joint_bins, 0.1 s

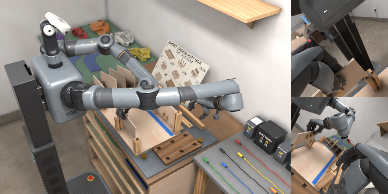R joints 87 70 -92 33 161 -115 -107, 546 -448 300, -5 31 -95, -17 93 31, 46, tips 17 16 123, 26 78 125, 6 78 125, -13 40 66. L joints 101 4 -97 66 -37 92 65, 301 -165 192, -6 12 -99, 99 -15 -8, 0, tips 17 -38 123, 24 -55 125, 6 -53 124, -13 -50 121. Torso joints 709. Base. Camera -204 -1165 1196, 42 66 -62, 84 -54 1

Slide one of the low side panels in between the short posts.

128 128 128 127 128 128 128 121 128 128 128 128 128 128 128 128 128 128 128 128 127 127 127 127 128 128 127 0 128 128 128 128 128 128 128 127 128 128 128 128 128 128 128 128
